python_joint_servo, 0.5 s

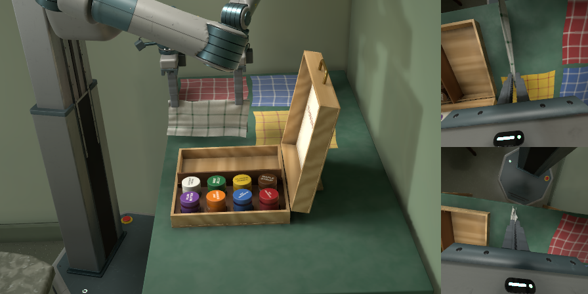R joints 74 8 -113 140 -119 87 -57, 260 -18 940, 0 0 -100, -23 97 0, 2. L joints 88 17 -115 117 75 -68 117, 450 26 940, 0 0 -100, -22 97 0, 9. Torso joints 848. Base. Camera 811 -1515 1751, -23 82 -52, 97 24 -5
right.servo_j([1.294, 0.141, -1.970, 2.450, -2.081, 1.522, -0.990])
right.gripper.move(0.002)
left.servo_j([1.528, 0.294, -2.005, 2.045, 1.312, -1.195, 2.035])
left.gripper.move(0.009)
torso.move(0.848)
base.move(0.000, 0.000, 0.000)

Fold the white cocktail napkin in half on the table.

right.servo_j([1.293, 0.141, -1.970, 2.450, -2.081, 1.521, -0.991])
left.gripper.move(0.008)
